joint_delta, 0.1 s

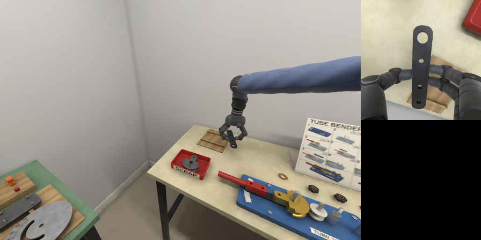R joints 115 18 -122 79 -70 27 54, 911 -103 96, 1 1 -100, -10 99 1, 30, tips 0 -28 158, 15 25 160, -15 25 160. Torso joints 588. Base. Camera 147 20 584, 86 24 -45, 26 -97 0

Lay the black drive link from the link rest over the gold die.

R539553494611506496406485t500511495i500490496m500490496
